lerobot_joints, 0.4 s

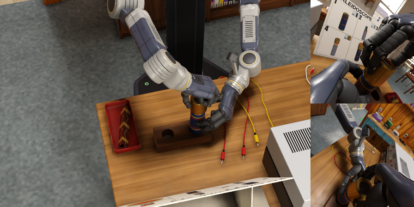R joints -2 61 -26 35 59 -90 -86, 580 -12 170, 0 -1 -100, -23 97 0, 43, tips 15 18 124, 23 76 125, 6 76 125, -10 40 63, -21 39 57. L joints -14 15 9 62 77 -33 -12, 580 -14 97, 17 -91 -37, -98 -18 0, 35, tips 15 -21 124, 24 -70 125, 6 -72 125, -10 -43 56, -22 -42 51. Torso joints 648. Base. Camera 1470 -126 1311, -62 -1 -79, 4 100 -4
{"right_j1.pos": -1.9, "right_j2.pos": 60.8, "right_j3.pos": -25.8, "right_j4.pos": 34.9, "right_j5.pos": 59.0, "right_j6.pos": -90.3, "right_j7.pos": -85.6, "right_grip.pos": 45, "right_thumb_x.pos": 14.6, "right_thumb_y.pos": 17.9, "right_thumb_z.pos": 124.0, "right_index_x.pos": 23.4, "right_index_y.pos": 76.3, "right_index_z.pos": 125.2, "right_middle_x.pos": 5.9, "right_middle_y.pos": 75.9, "right_middle_z.pos": 124.9, "right_ring_x.pos": -9.6, "right_ring_y.pos": 40.3, "right_ring_z.pos": 63.1, "right_little_x.pos": -21.4, "right_little_y.pos": 39.3, "right_little_z.pos": 56.5, "left_j1.pos": -14.3, "left_j2.pos": 15.0, "left_j3.pos": 8.7, "left_j4.pos": 61.6, "left_j5.pos": 76.9, "left_j6.pos": -32.9, "left_j7.pos": -12.1, "left_grip.pos": 37, "left_thumb_x.pos": 14.8, "left_thumb_y.pos": -20.9, "left_thumb_z.pos": 124.2, "left_index_x.pos": 23.5, "left_index_y.pos": -70.3, "left_index_z.pos": 125.5, "left_middle_x.pos": 6.5, "left_middle_y.pos": -71.9, "left_middle_z.pos": 125.0, "left_ring_x.pos": -10.4, "left_ring_y.pos": -43.1, "left_ring_z.pos": 55.6, "left_little_x.pos": -21.9, "left_little_y.pos": -41.6, "left_little_z.pos": 50.7, "t1.pos": 647.9, "forward.pos": 0.0, "left.pos": 0.0, "turn_left.pos": 0.0}

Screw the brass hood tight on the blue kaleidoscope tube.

{"right_j1.pos": 3.4, "right_j2.pos": 43.3, "right_j3.pos": -27.5, "right_j4.pos": 67.3, "right_j5.pos": 40.0, "right_j6.pos": -75.8, "right_j7.pos": -35.1, "right_grip.pos": 29, "right_thumb_x.pos": 18.6, "right_thumb_y.pos": 52.6, "right_thumb_z.pos": 113.1, "right_index_x.pos": 21.4, "right_index_y.pos": 56.2, "right_index_z.pos": 120.2, "right_middle_x.pos": 5.2, "right_middle_y.pos": 57.9, "right_middle_z.pos": 118.9, "right_ring_x.pos": -9.5, "right_ring_y.pos": 40.4, "right_ring_z.pos": 59.5, "right_little_x.pos": -20.5, "right_little_y.pos": 40.3, "right_little_z.pos": 53.7, "left_j1.pos": -14.3, "left_j2.pos": 15.0, "left_j3.pos": 8.7, "left_j4.pos": 61.7, "left_j5.pos": 76.6, "left_j6.pos": -33.0, "left_j7.pos": -11.8, "left_grip.pos": 21, "left_thumb_x.pos": 17.4, "left_thumb_y.pos": -56.0, "left_thumb_z.pos": 112.2, "left_index_x.pos": 21.7, "left_index_y.pos": -54.3, "left_index_z.pos": 121.3, "left_middle_x.pos": 5.6, "left_middle_y.pos": -53.8, "left_middle_z.pos": 118.0, "left_ring_x.pos": -10.2, "left_ring_y.pos": -42.6, "left_ring_z.pos": 55.7, "left_little_x.pos": -21.5, "left_little_y.pos": -41.6, "left_little_z.pos": 50.7, "t1.pos": 646.9, "forward.pos": 0.0, "left.pos": 0.0, "turn_left.pos": 0.0}
